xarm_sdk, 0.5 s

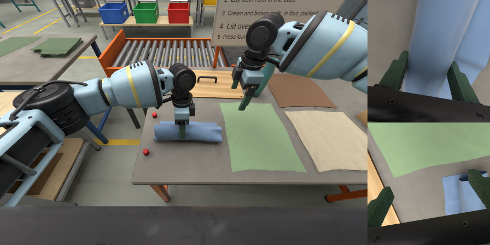R 577 -205 141, -1 -1 -100, -100 1 1, 110. L 487 5 44, -24 -1 -97, 97 0 -24, 55. Base. Head 0 53. Camera 197 0 477, 60 0 -80, 0 -100 0
right.set_servo_cartesian([576.9, -205.0, 141.1, 179.7, -0.3, -90.7])
right.set_gripper_position(849)
left.set_servo_cartesian([487.0, 5.1, 44.3, -166.1, 0.6, 90.2])
left.set_gripper_position(424)
base.move(0.0, 0.0, 0.0)
head.move(0.1, 53.0)

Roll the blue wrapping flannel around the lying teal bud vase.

right.set_servo_cartesian([576.8, -205.0, 141.1, 179.7, -0.3, -90.7])
left.set_servo_cartesian([487.7, 5.8, 41.8, -149.6, 0.2, 90.3])
left.set_gripper_position(379)
